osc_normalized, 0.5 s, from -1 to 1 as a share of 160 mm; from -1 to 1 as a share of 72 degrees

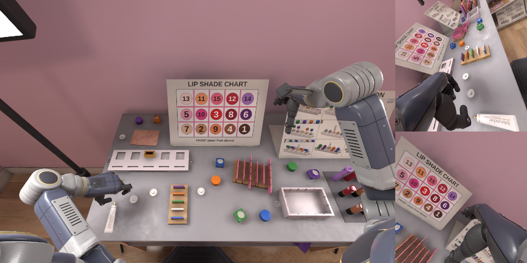R 494 -266 306, 0 0 -100, 100 0 0, 96, tips 15 -12 123, 21 106 124, 4 106 125, -13 107 122, -28 104 102. L 312 281 77, 0 0 -100, -47 88 0, 20, tips 17 -22 106, 17 -72 107, 6 -43 74, -10 -40 66, -22 -39 60. Base. Head 0 53. Camera 107 0 730, 60 0 -80, 0 -100 0

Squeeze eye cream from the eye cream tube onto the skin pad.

[0.000, 0.002, 0.000, 0.000, 0.000, 0.000, -1.00, 0.000, 0.000, 0.000, 0.000, 0.000, 0.000, 0.000, 0.000, 0.000, 0.000, 0.000, 0.000, 0.000, 0.000, 0.000, -0.136, 0.126, -0.197, 0.000, 0.000, -0.270, 0.57, 0.000, 0.000, 0.000, 0.000, 0.000, 0.000, 0.000, 0.000, 0.000, 0.000, 0.000, 0.000, 0.000, 0.000, 0.000, 0.000, 0.000, 0.000, 0.000, 0.000]
